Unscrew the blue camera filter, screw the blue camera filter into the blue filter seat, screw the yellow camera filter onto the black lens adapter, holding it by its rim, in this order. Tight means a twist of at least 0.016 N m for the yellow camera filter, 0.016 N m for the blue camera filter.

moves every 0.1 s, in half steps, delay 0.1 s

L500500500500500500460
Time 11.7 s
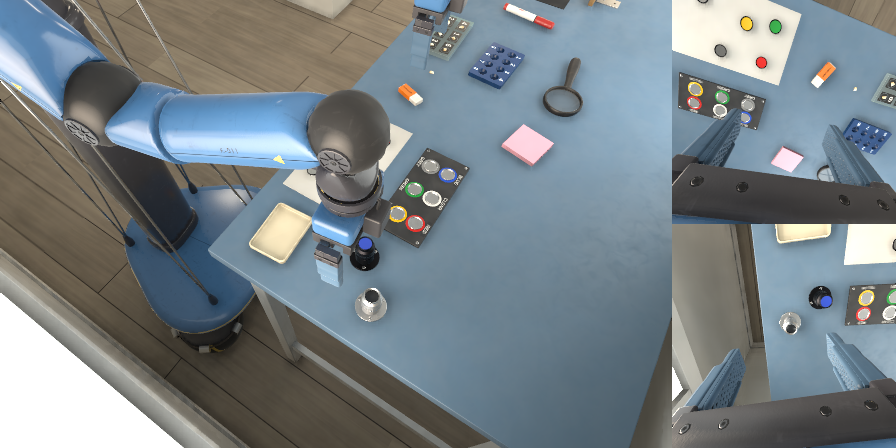C560 R501638317500600500542500591094e428598345 L536638417500600500542500591094e465605445

R500496497 L498504496500506500460
R501492490498502499500 L495512490500514500460
R502486479498504496500 L487514468500530500500
R503480466498506496500 L478504439500550500460
R503474453500508494500 L469494419500562500467
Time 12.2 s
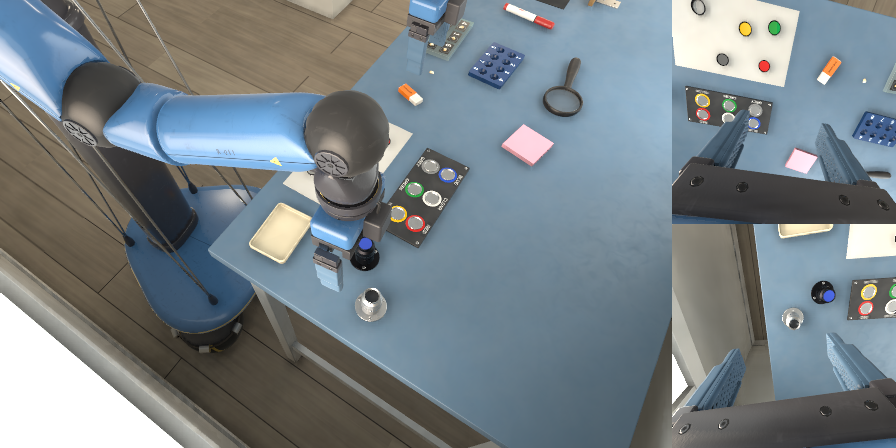C560 R501636314502600499544500590094e428597344 L534640412500600500558500582070e464605444

R504468443498510493500 L467490409500566500500
R503462437496512492500 L465486408500568500500
R499460433495512490500 L465484408500568500500
R497458435495512490500 L467484409500568500500
R495460438495510493500 L467484409499568502500
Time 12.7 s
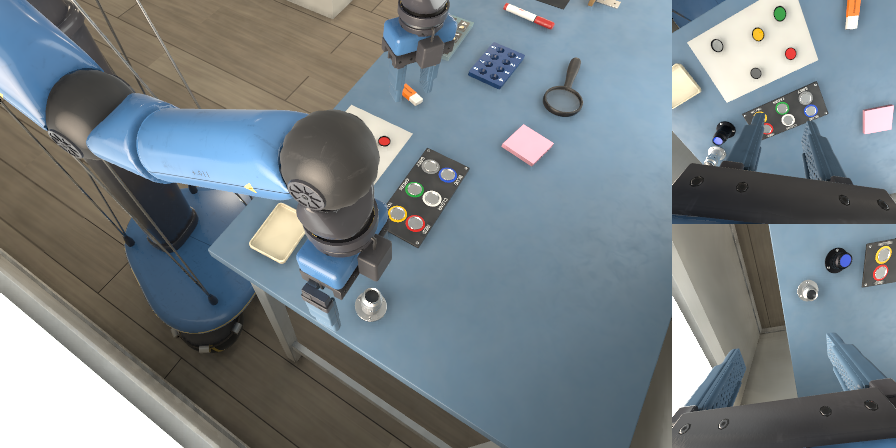C560 R502627299508600496552499585094e429593336 L526637389500600501593500537044e463602433

R495464444495510493500 L465486408497568500500
R494470451497508495500 L465490408498568499500
R494476464497506497500 L465494408500568500500
R497484476497504497500 L465494408500566500500
R498492487 L467492412500564500500
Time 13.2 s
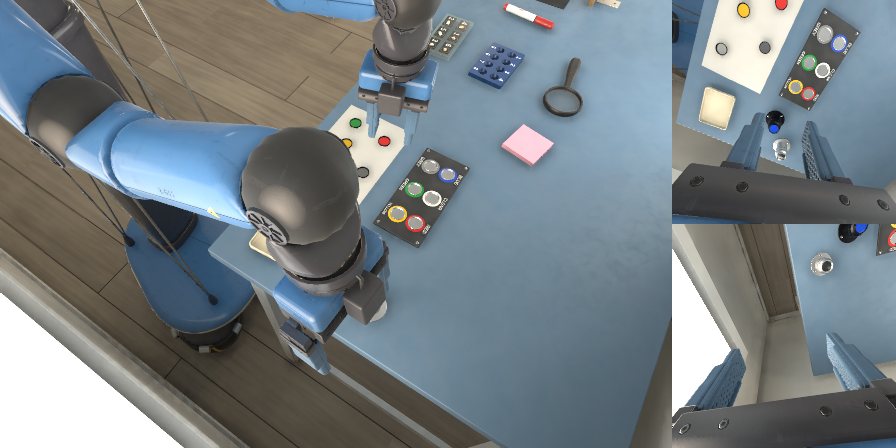C560 R500618284513599492560499580094e430589329 L516634361500600501594500466044e462595419

L469492419497560500500
L474494431497552500500
R500500503500502500500 L478496445500542500500
L485496459500530500500
R499500502500500500500 L491496474498520499500
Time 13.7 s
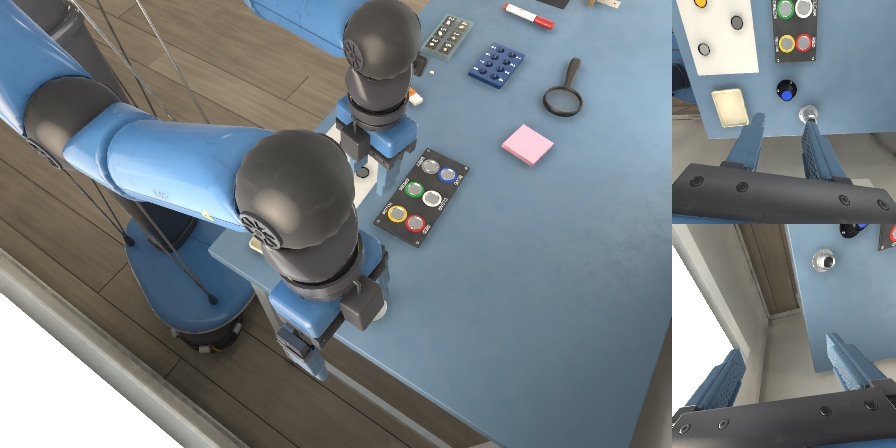C560 R500617283514599491560499580094e430589328 L508633342500600501567501425044e461585406

L494498485498510499500
hold
L500498500499500502500
hold
L499500502500500500500
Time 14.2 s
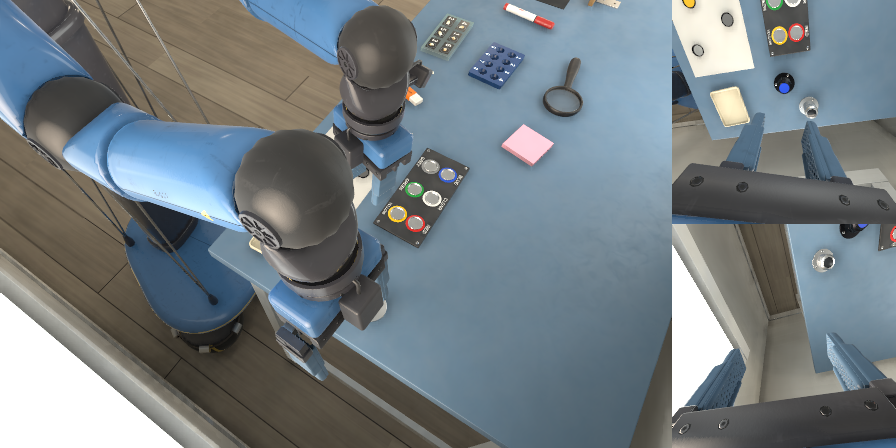C560 R500617283514599491560499580094e430589329 L507633339500600500561500421044e461582403

R500502500 L499504502
R500512500e500514500 L500512500e500514500
R500526500e500530500 L500526500e500528500
R500540500e500540500 L500538500e500540500
R500548500e499544502 L500548500e500542500
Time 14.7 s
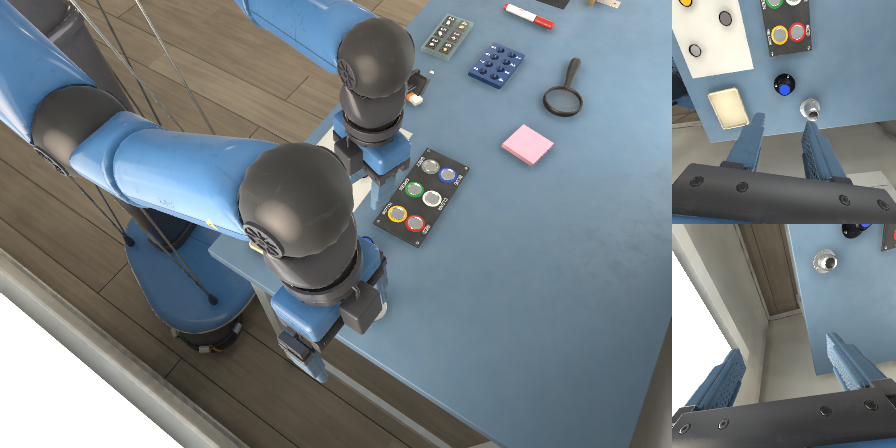C560 R500622283514599491560499580094e430592329 L507637339500600500561500421044e461586404

R500550500e497544503 L500552500e499542502
R500544500e499542502 L500544500e500540500
R499542502e500542500 L499540502e500542500
R499540502e500542500 L499540502e500542500
R500538500e500540500 L499540502e500542500
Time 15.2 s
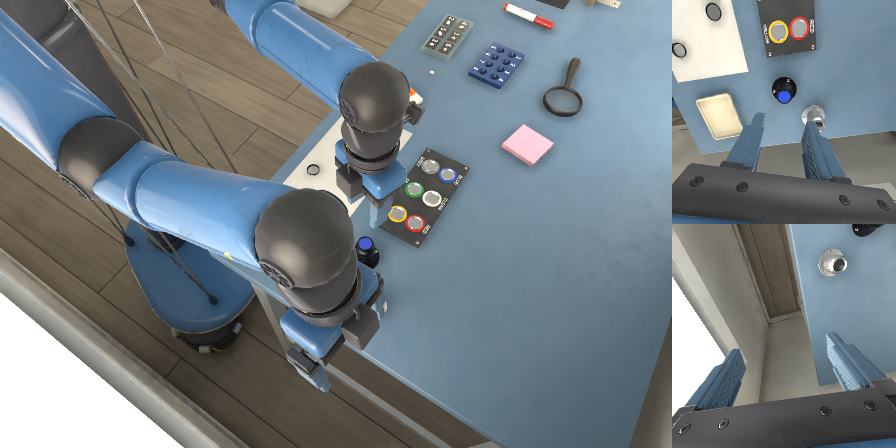C560 R500634283513599491560499580094e429604329 L507649339500600500561500421044e461597404

R500538500e500540500 L500538500e500540500
R500540500e500540500 L500540500e500540500
R499540502e500540500 L500540500e500540500
R499536502e500540500 L500536500e500540500
R500536500e500540500 L500536500e500540500
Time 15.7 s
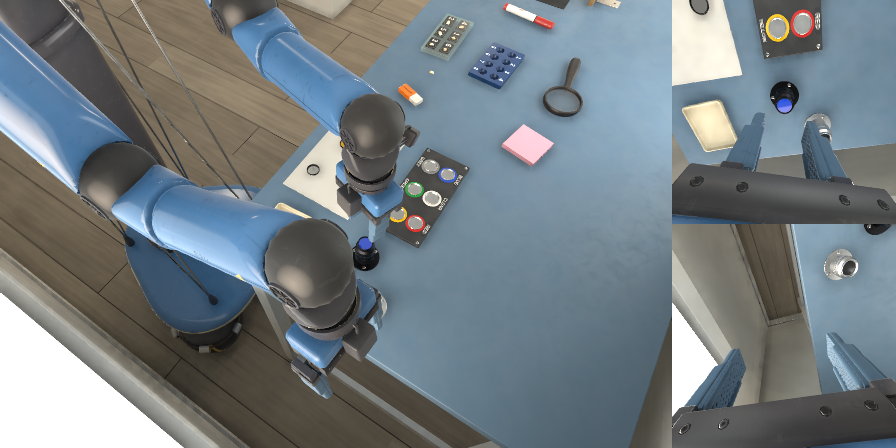C560 R500646283513599491560499580094e429615329 L507662339500600500561500421044e461608404

R500534500e501538498 L500534500e500540500
R500524500e501534498 L499524502e500538500
R500510500 L499510502e500522500
hold
hold
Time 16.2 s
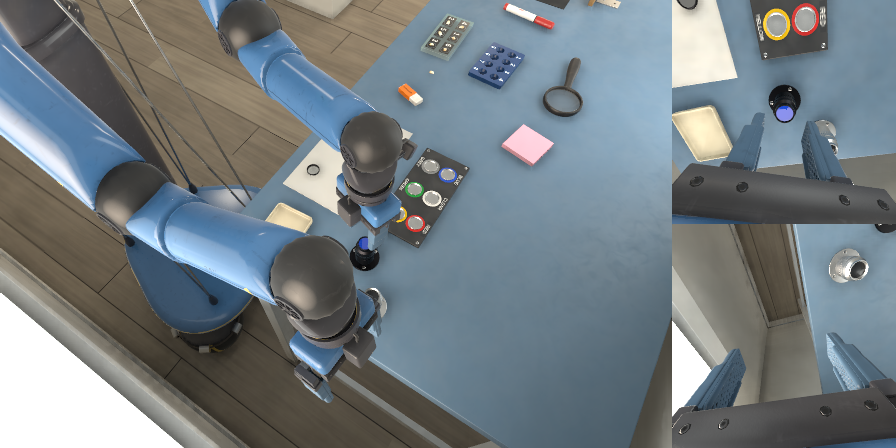C560 R500653283514599491560499580094e430624328 L507668339500600500561500421044e461618404

hold
hold
L500504500500512500494
L501506498500528500500
L500508500500552500500
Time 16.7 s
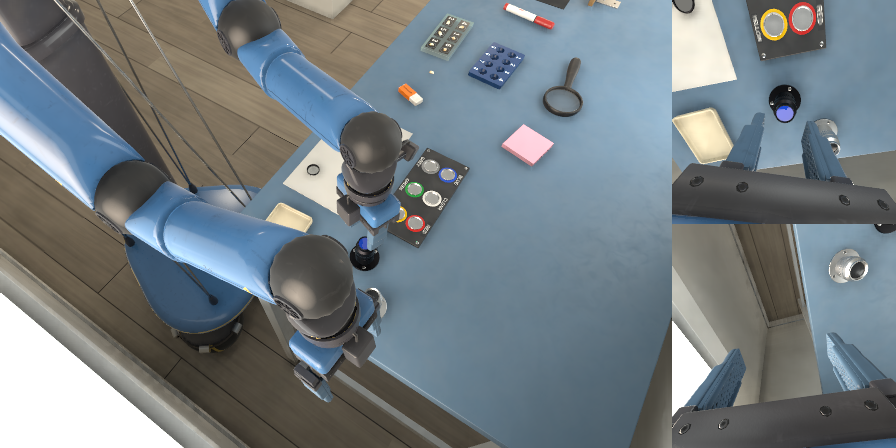C560 R500653283514599491560499580094e430624328 L507668339500600500556500417044e461618404

L500510500500572500500
L500514503500586500500
L502514501500594500500
L502514501500592500500
L500512500500586500500
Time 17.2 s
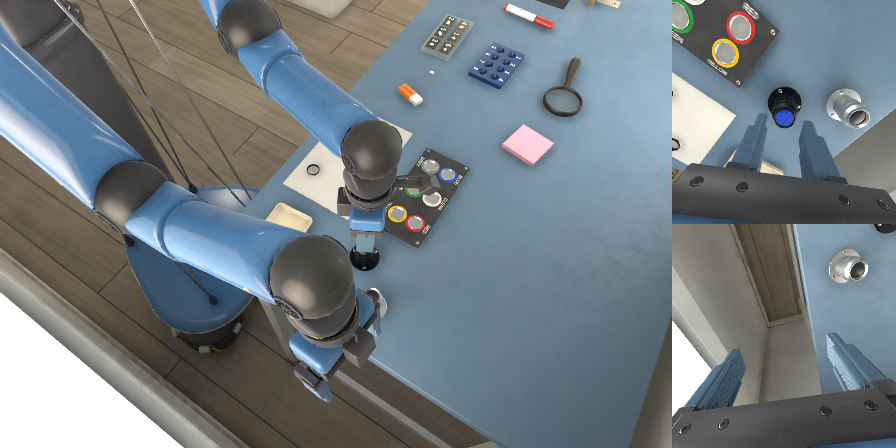C560 R500653283514599491560499580094e430624328 L508672339500600500484500401038e461618404

L500510500500570500500
L500508500498556499500
L500506500498538499500
L499504502500524500500
L500500500500512500500
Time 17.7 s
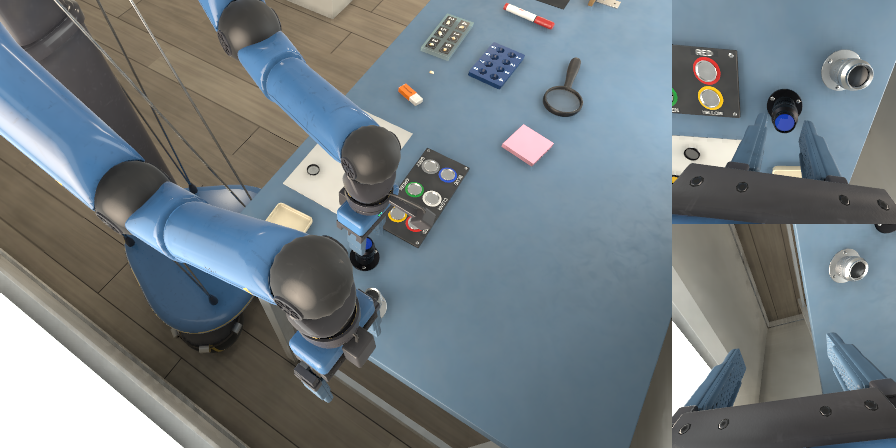C560 R500653283514599491560499580094e430624328 L508674339500600500436500424038e461618404

hold
hold
hold
L499506502
L499512502
L497514500
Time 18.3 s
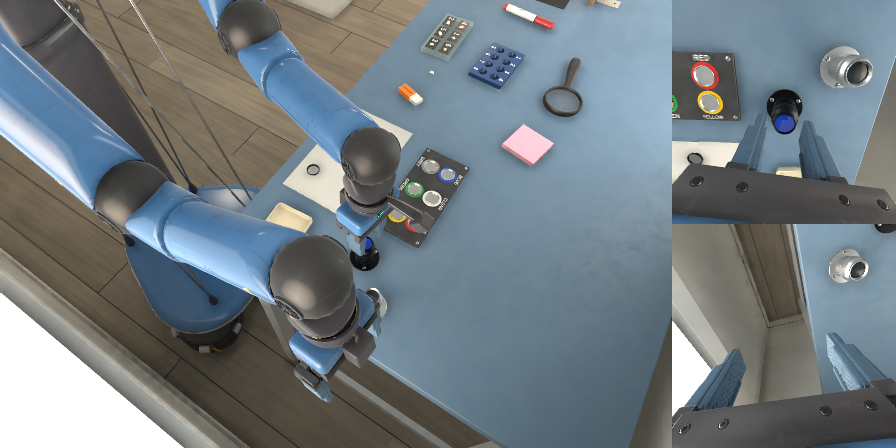C560 R500653283514599491560499580094e430624328 L508675339500600500433500426038e461618404

L498512499
hold
hold
L500498500500500500497
L500500500500500500497
hold
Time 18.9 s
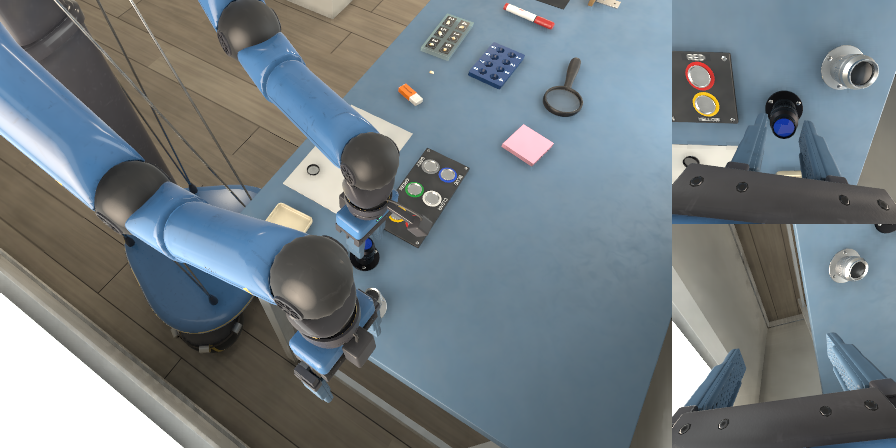C560 R500653283514599491560499580094e430624328 L508677339500600500433500426038e461618404

L499500502500500500497
L500498500500500500497
L500498500500500500497
L500498500500500500497
L499500502500500500497
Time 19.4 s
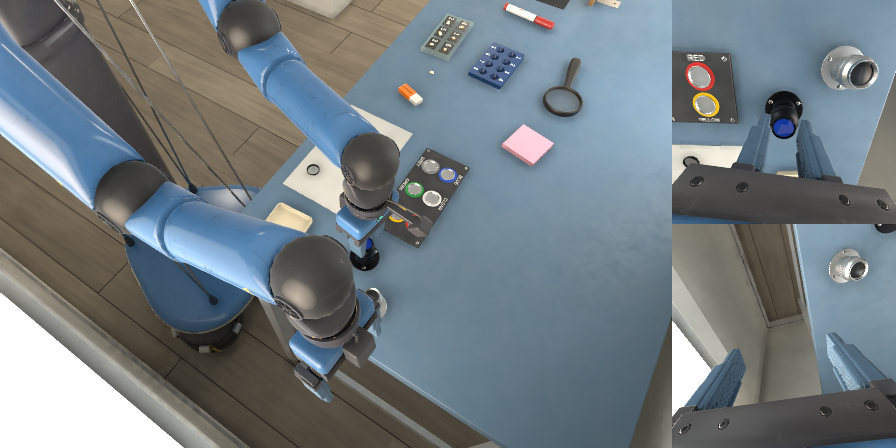C560 R500653283514599491560499580094e430624328 L508677339500600500433500426032e461618404

L499500502500500500497
L500500500500500500497
L500500500500500500497
hold
L500500500500500500497
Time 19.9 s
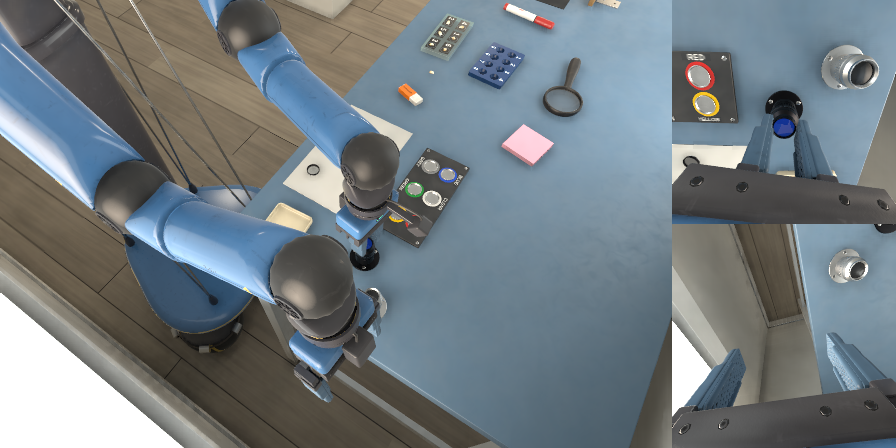C560 R500653283514599491560499580094e430624328 L508677339500600500433500426026e461618404

L500500500500500500497
L500500500500500500497
L500500500500492500497
L500500500500454500497
L500500500500414500497
L500500500500394500497
L500500500500390500497
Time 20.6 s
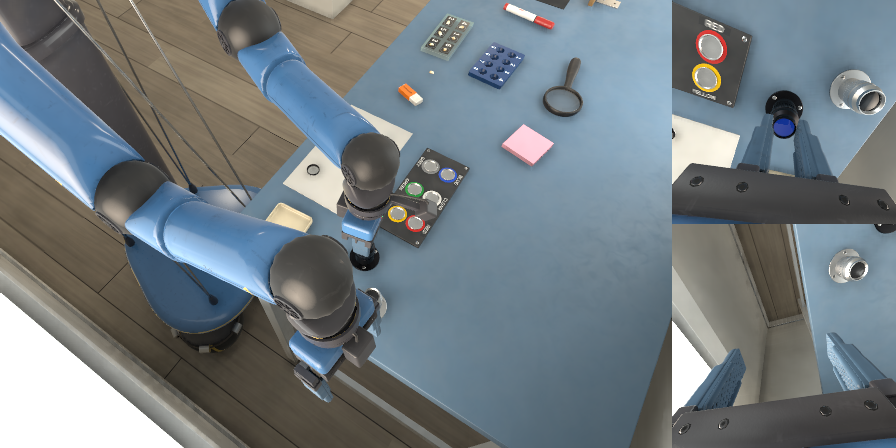C560 R500653283514599491560499580094e430624328 L508677339500600500472500404026e461618404

L500500500500390500497
L500500500500390500497
L500500500500390500497
L500500500500390500497
L500500500500390500497
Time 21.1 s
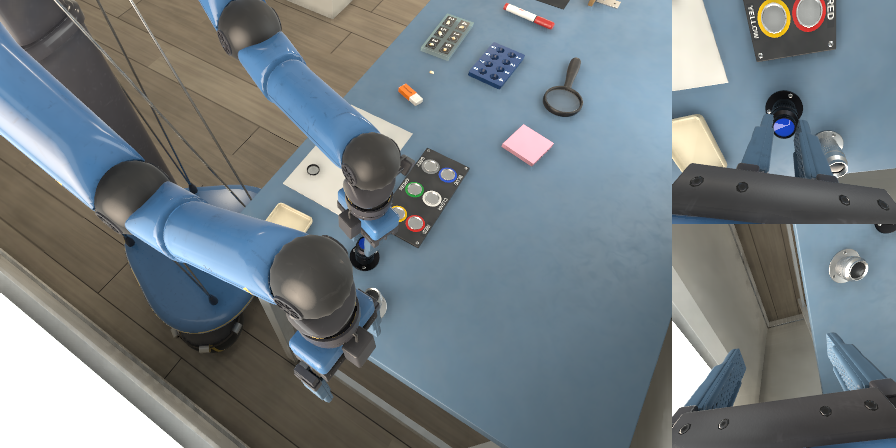C560 R500653283514599491560499580094e430624328 L508677339500600500569500428026e461618404

L500500500500390500497
L500500500500392500497
L500500500500392500497
L500500500500390500497
L499500502500390500497
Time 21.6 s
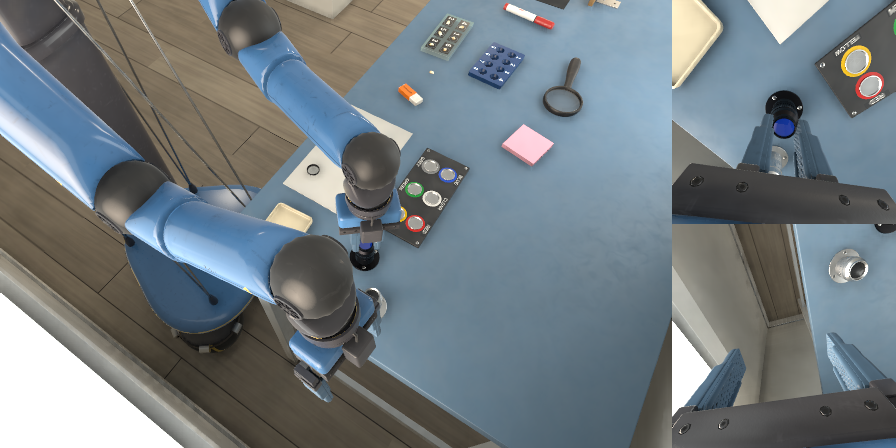C560 R500653283514599491560499580094e430624328 L508677339500600500597500523026e461618404

L499500502500390500497
L499500502500390500497
L499500502500390500497
L499500502500390500500
L500500500502390501500
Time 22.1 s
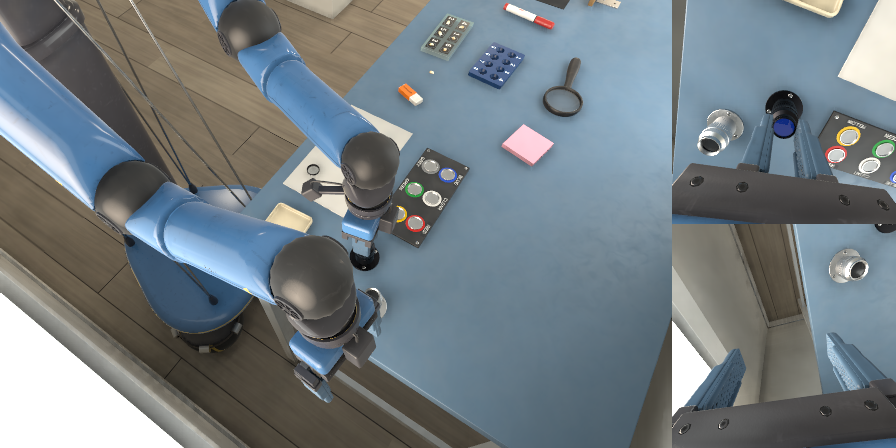C560 R500653283514599491560499580094e430624328 L508677339500600500528500596026e461618404

L500500500502392501500
L500500500500392500500
L500500500498390499500
L500500500500390500500
L500500500500390500500
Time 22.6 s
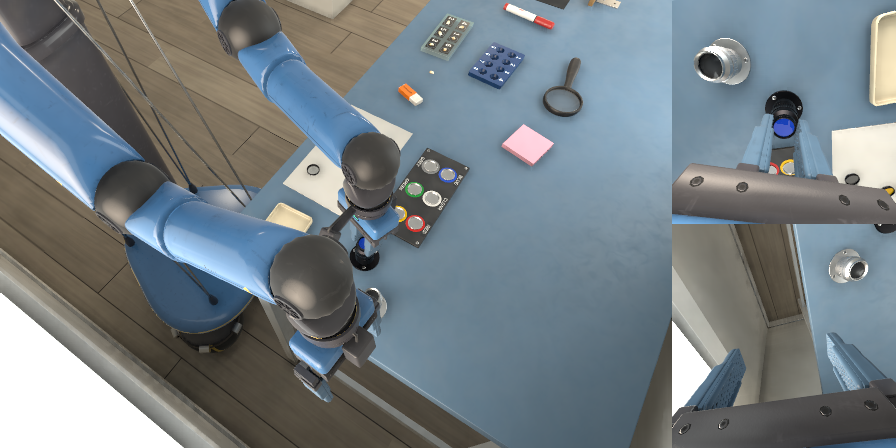C560 R500653283514599491560499580094e430624328 L508677339500600500431500572026e461618404

L500500500500390500500
L500500500500390500500
L500500500500390500500
L500498500500398500510
L500500500500438500506
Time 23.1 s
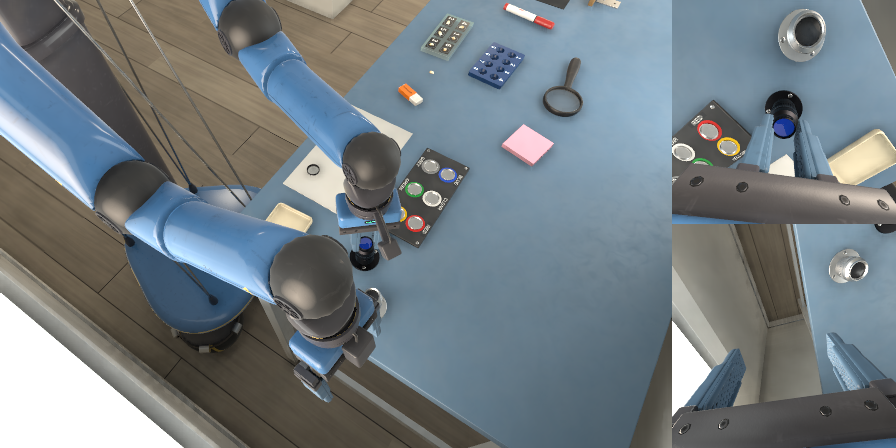C560 R500653283514599491560499580094e430624328 L508677339499600500403499477026e461618404

L500500500501478498500
hold
hold
hold
L500498500500508500500
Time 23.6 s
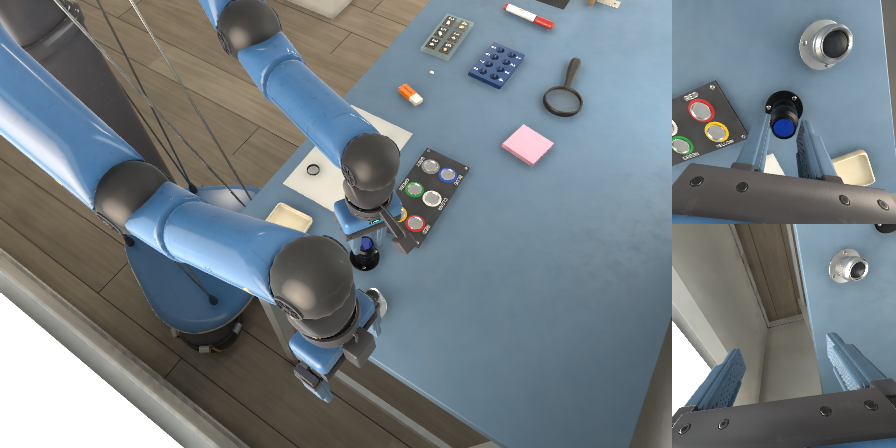C560 R500653283514599491560499580094e430624328 L508678339500600500409500459032e461618404

L500498500500546500500
L499498502500588500500
L499500502499606502500
L500500500499610502500
L500500500500610500500
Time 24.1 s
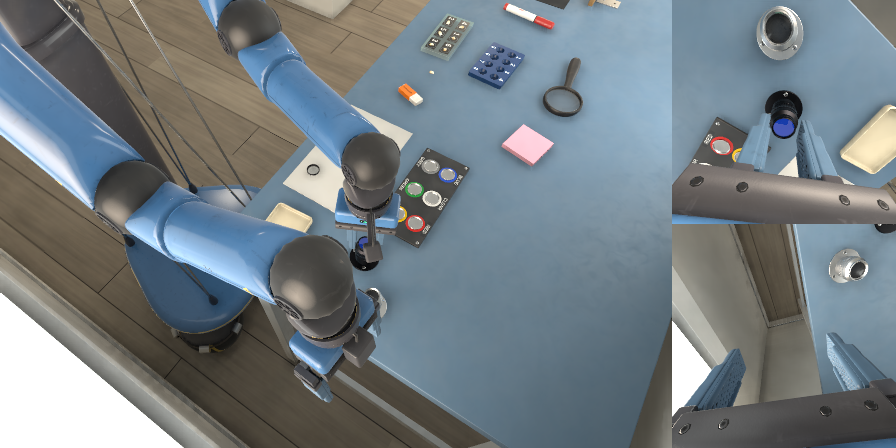C560 R500653283514599491560499580094e430624328 L508677339500600500403500524032e461618404

L500498500500610500500
L499500502500610500500
L499500502500610500500
L499500502500610500500
L500498500500610500500
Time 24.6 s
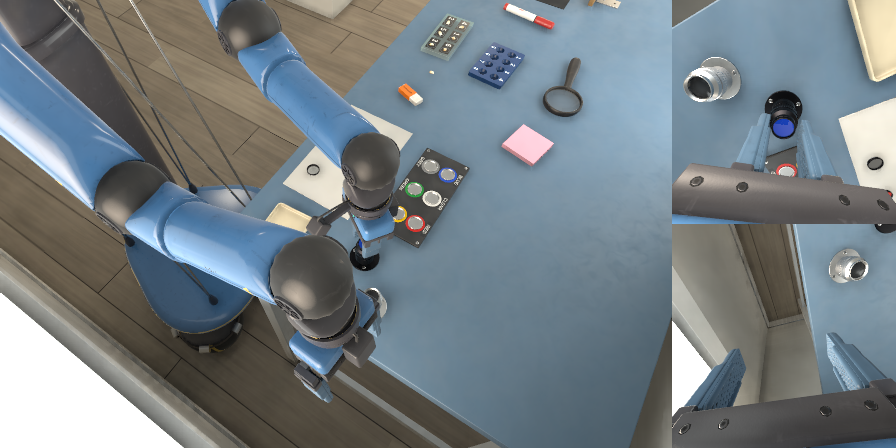C560 R500653283514599491560499580094e430624328 L508678339500600500472500596032e461618404

L500498500500610500500
L500498500500610500500
L500500500500610500500
L500500500500610500500
L500500500500610500500
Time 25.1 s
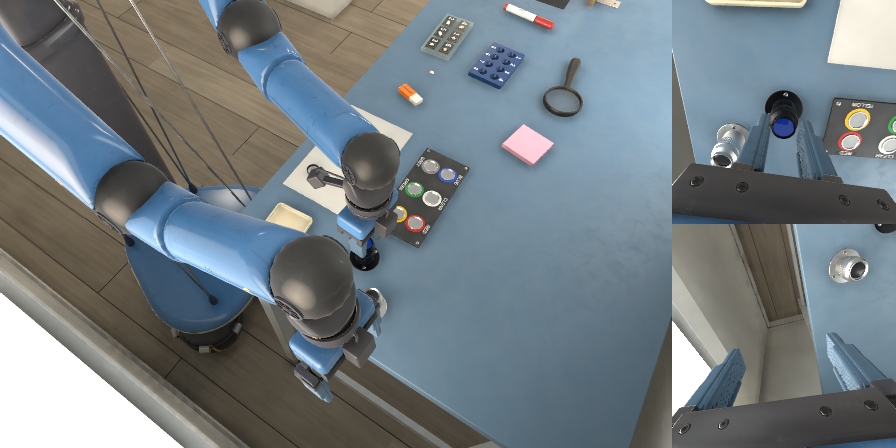C560 R500653283514599491560499580094e430624328 L508678339500600500570500572032e461618404

L499498502500608500500
L499498502500608500500
L500500500500610500500
L500500500500610500500
L500498500500610500500
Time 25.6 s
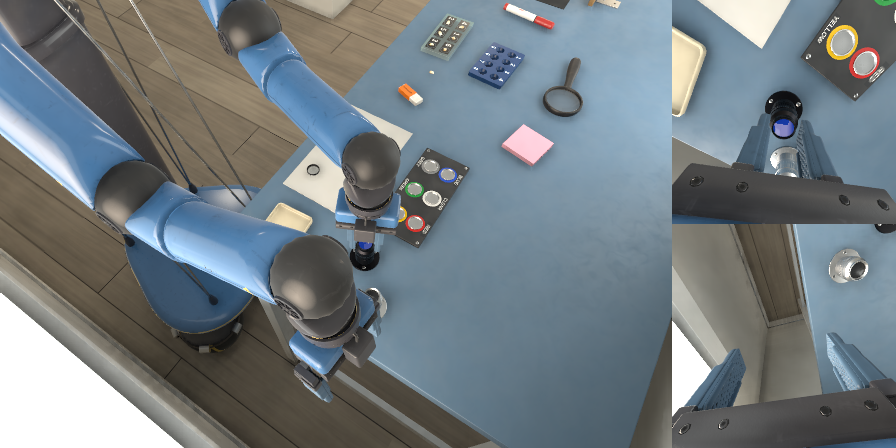C560 R500653283514599491560499580094e430624328 L508677339500600500597500476032e461618404

L500500500500610500500
L500500500500602500500
L499500502500564500500
hold
hold
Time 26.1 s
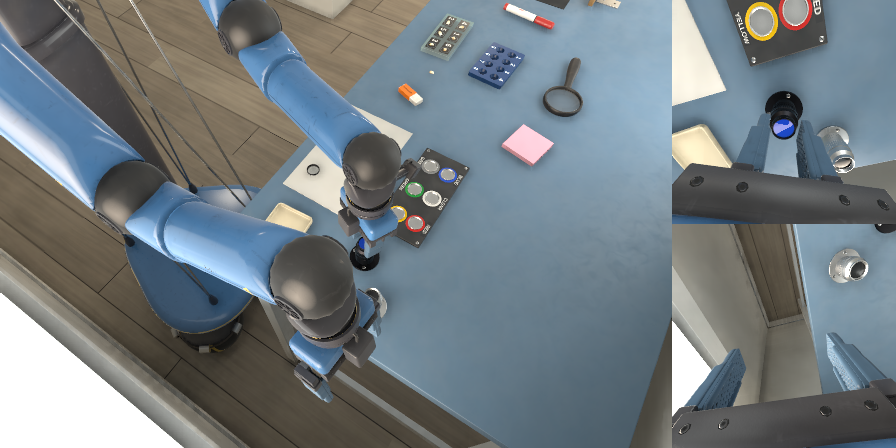C560 R500653283514599491560499580094e430624328 L508678339500600500550500413032e461618404

L498498499500500500497
hold
L500498500500500500497
L500500500500500500497
hold
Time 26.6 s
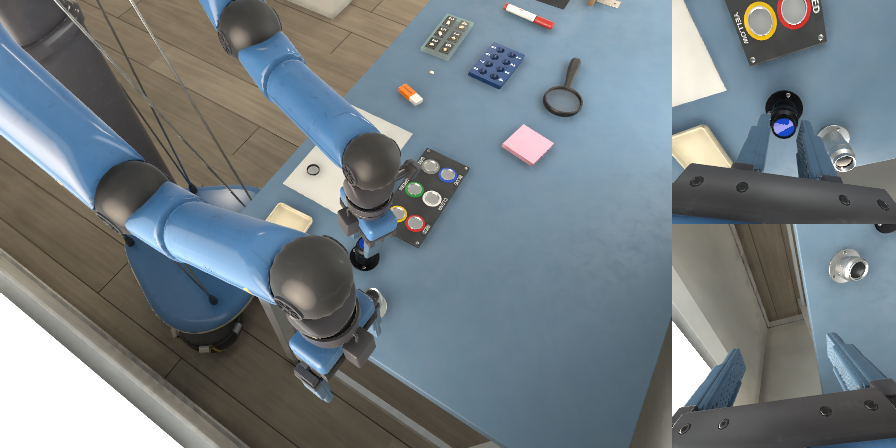C560 R500653283514599491560499580094e430624328 L508677339500600500550500413030e461618404

L499500502500500500497
hold
L500498500500500500497
hold
L500498500498500499497
L500498500498500499497
L500498500500500500497
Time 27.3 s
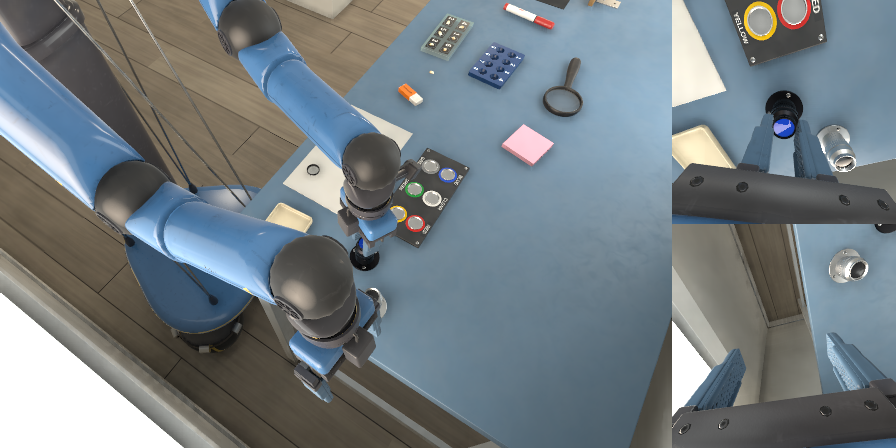C560 R500653283514599491560499580094e430624328 L508678339500600500549500413026e461618404

L500498500500500500497
L500498500500500500497
hold
L500498500500492500500
L500498500500452500500
L500498500500412500500
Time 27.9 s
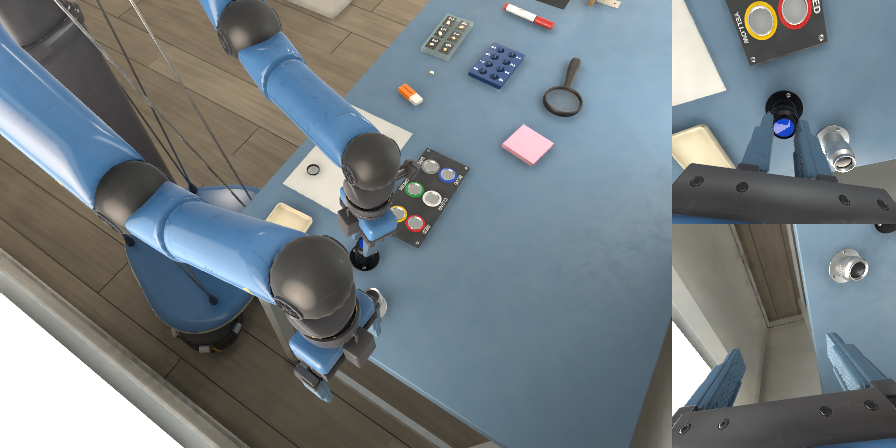C560 R500653283514599491560499580094e430624328 L508677339500600500552500414026e461618404

L500498500500394500500
L500498500500390500500
L500498500500390500500
L500498500500390500500
L500498500500392500500
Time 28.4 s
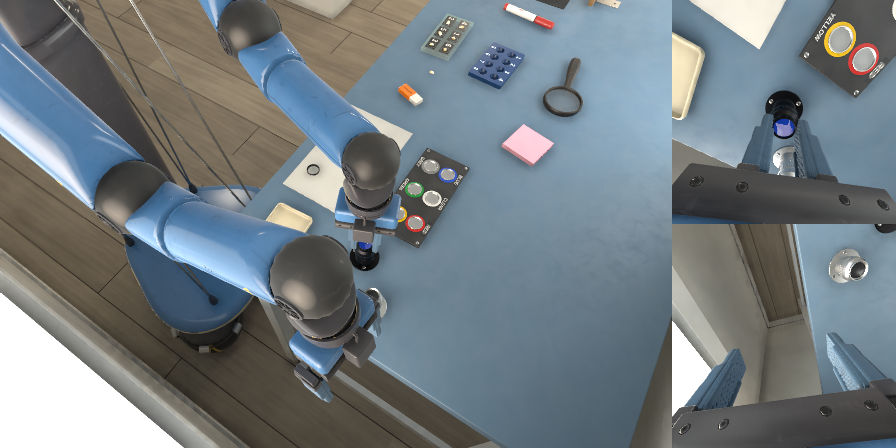C560 R500653283514599491560499580094e430624328 L508677339500600500600500493026e461618404

L500498500500392500500
L500498500500390500500
L500498500500390500500
L500498500500390500500
L500498500500390500500
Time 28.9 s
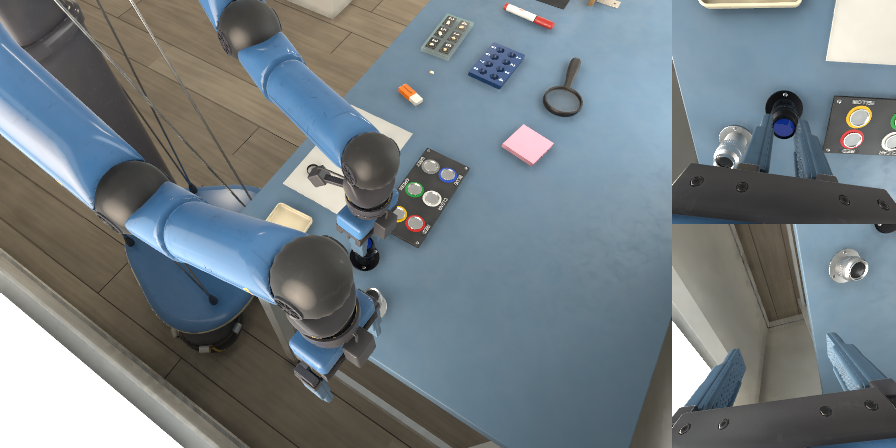C560 R500653283514599491560499580094e430624328 L508677339500600500557500582026e461618404

L500498500500390500500
L500498500500390500500
L500498500500390500500
L500498500500390500500
L500498500500390500500
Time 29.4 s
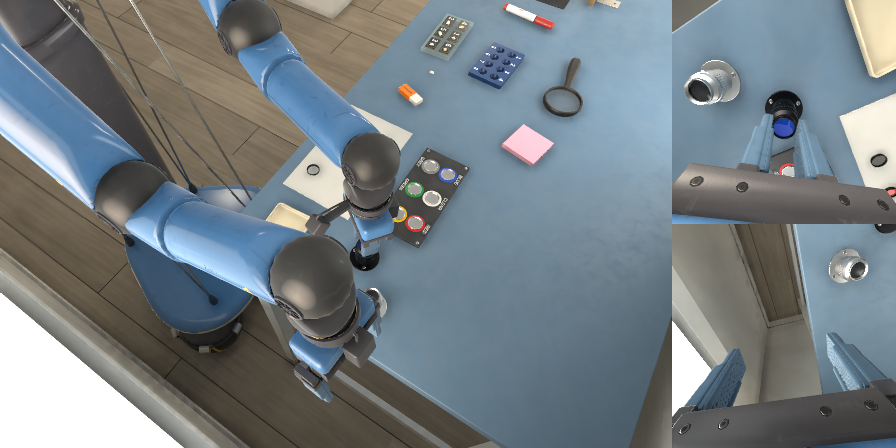C560 R500653283514599491560499580094e430624328 L508677339500600500457500590026e461618404

L500498500500390500500
L500498500500390500500
L500498500500390500500
L500498500500392500500
L500498500500398500506
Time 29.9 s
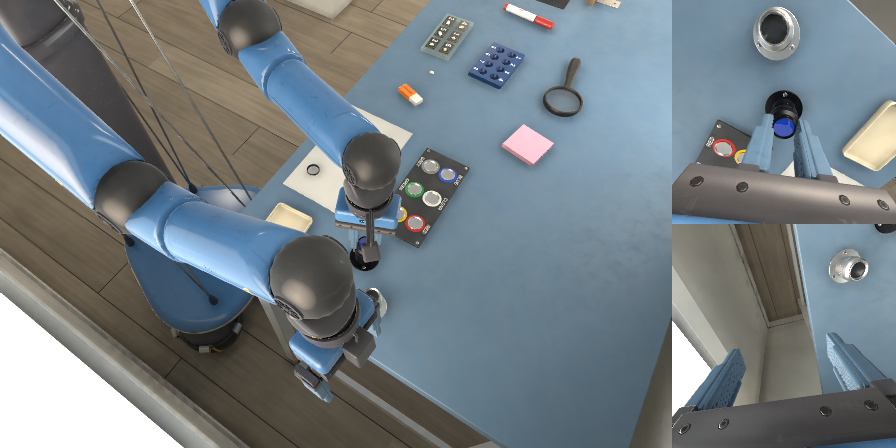C560 R500653283514599491560499580094e430624328 L508677339500600500402500518026e461618404

L500498500501436498500
hold
L499500502500498500500
L499500502500508500500
L499500502500546500500
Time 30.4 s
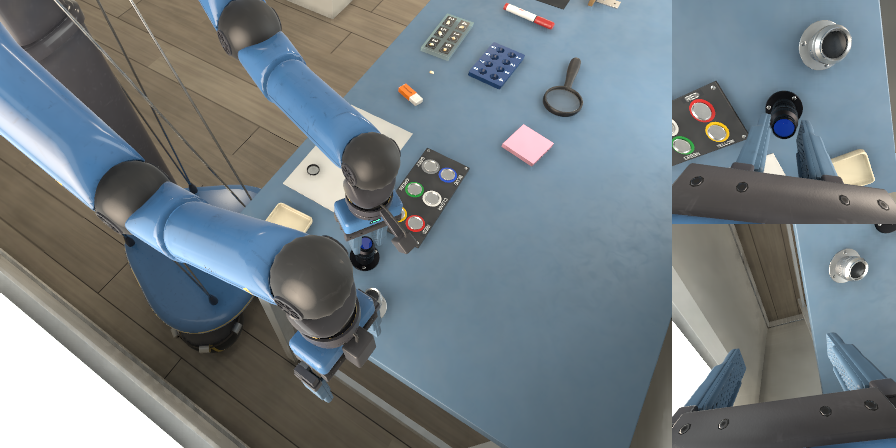C560 R500653283514599491560499580094e430624328 L508677339500600500409500460032e461618404

L500500500500588500500
L500500500500606500500
L500498500500610500500
L499500502500610500500
L499500502500610500500
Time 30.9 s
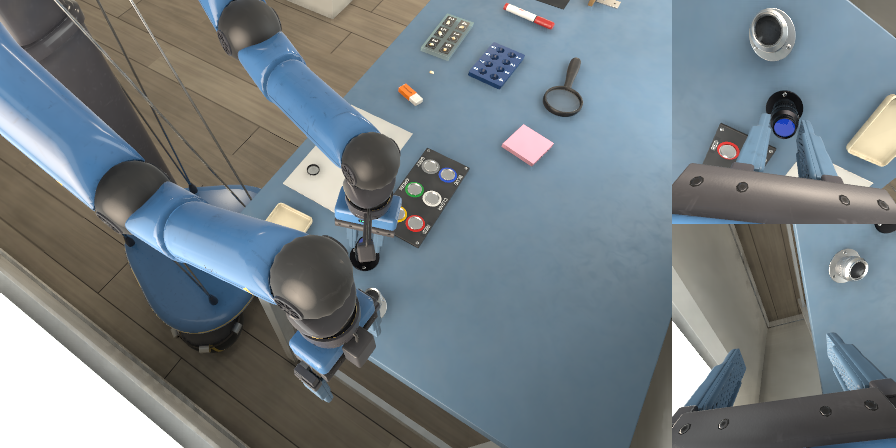C560 R500653283514599491560499580094e430624328 L508677339500600500406500534032e461618404

L500500500500610500500
L500498500500610500500
L500498500500610500500
L499500502500610500500
L500500500502608501500
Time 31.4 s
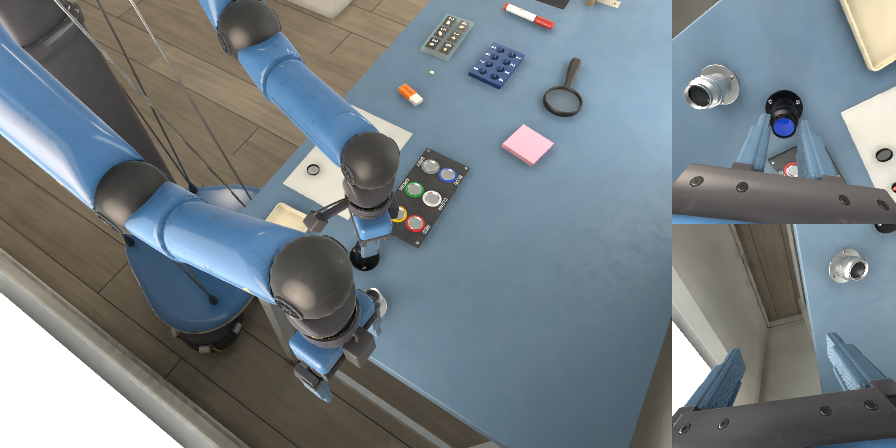C560 R500653283514599491560499580094e430624328 L508677339500600500483500599032e461618404

L500498500502608501500
L500498500500610500500
L499500502500610500500
L499500502500610500500
L500498500500610500500
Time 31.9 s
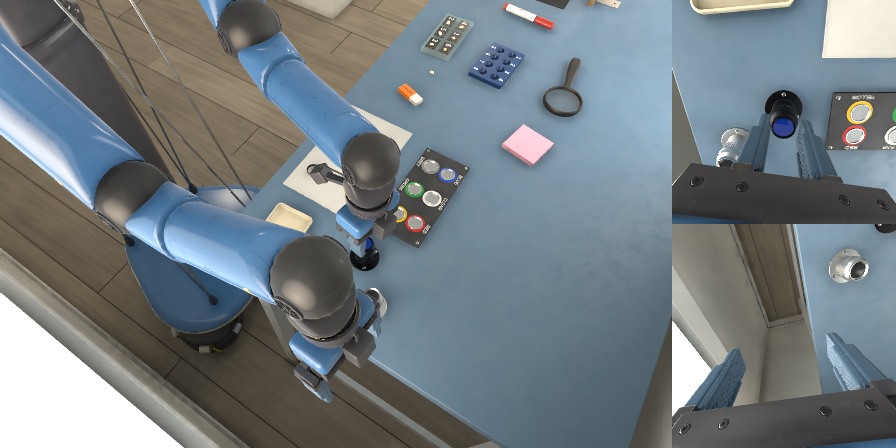C560 R500653283514599491560499580094e430624328 L508677339500600500576500564032e461618404

L500500500500610500500
L500500500500610500500
L499500502500610500500
L499498502500608500500
L500498500500608500500
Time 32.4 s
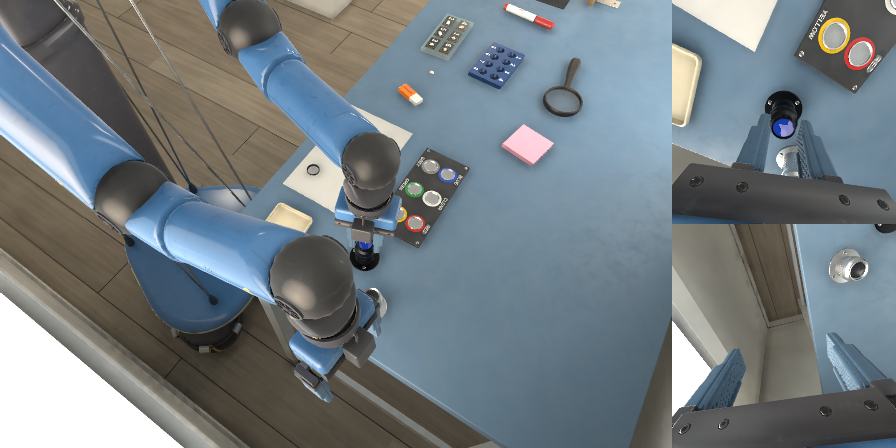C560 R500653283514599491560499580094e430624328 L508677339500600500594500466032e461618404

L500500500500602500500
L500500500500564500500
L500500500500522500500
hold
L499498502500500500497
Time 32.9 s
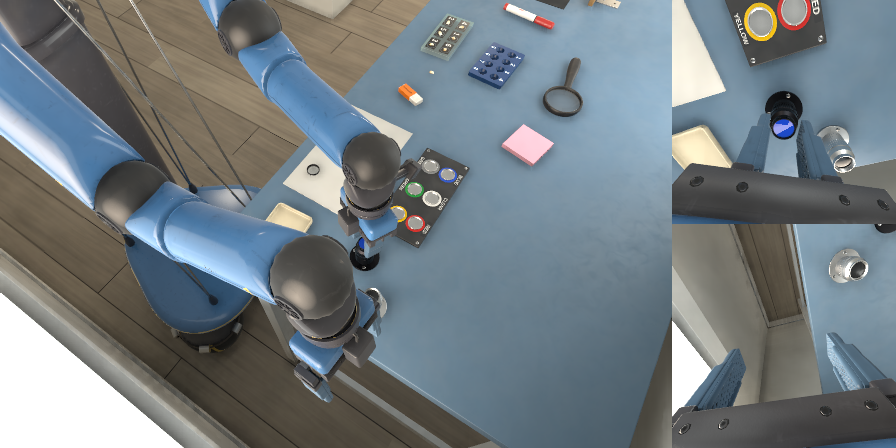C560 R500653283514599491560499580094e430624328 L508677339500600500550500413032e461618404

L499498502500500500497
hold
L498500499500500500497
L498500499500500500497
hold
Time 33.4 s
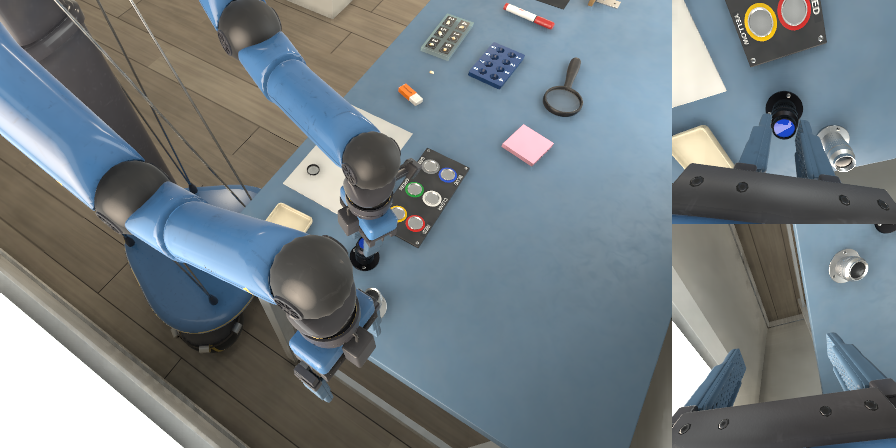C560 R500653283514599491560499580094e430624328 L508677339500600500550500413029e461618404

L500498500500500500497
hold
L500498500500500500497
L500498500500500500497
L500498500500500500497
L500498500500500500497
L500498500500500500497
L500498500498500499497
L500496500498500499497
hold
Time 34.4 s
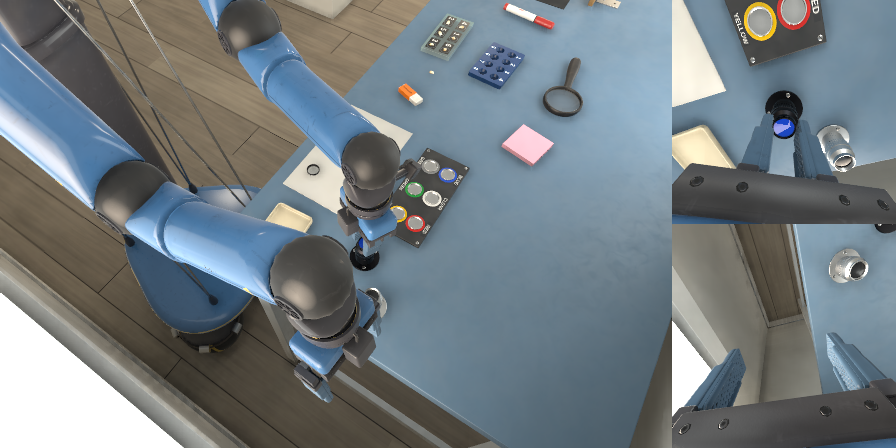C560 R500653283514599491560499580094e430624328 L508677339500600500549500413026e461618404

hold
L500496500500452500500
L500496500500406500497
L500496500500392500500
L500496500500392500500
